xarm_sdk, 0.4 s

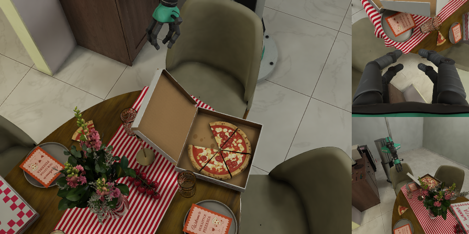R 640 -483 255, 41 -26 -87, 34 -84 41, 34, tips 18 -25 147, 18 25 147, -18 25 147, -18 -25 147. Camera 1579 -455 1425, -47 0 -88, 8 100 -5
arm.set_servo_cartesian([639.9, -482.8, 255.3, 154.6, -15.0, 29.0])
arm.set_gripper_position(227)
arm.move_thumb(18.4, -24.7, 146.7)
arm.move_index(18.4, 25.0, 146.6)
arm.move_middle(-18.4, 25.0, 146.6)
arm.move_ring(-18.4, -24.9, 146.6)

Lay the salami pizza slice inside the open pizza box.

arm.set_servo_cartesian([664.3, -593.0, 267.3, 156.4, -26.3, 6.8])
arm.move_thumb(18.4, -24.9, 146.8)
arm.move_index(18.4, 25.2, 147.1)
arm.move_middle(-18.4, 25.2, 147.1)
arm.move_ring(-18.4, -25.2, 147.1)
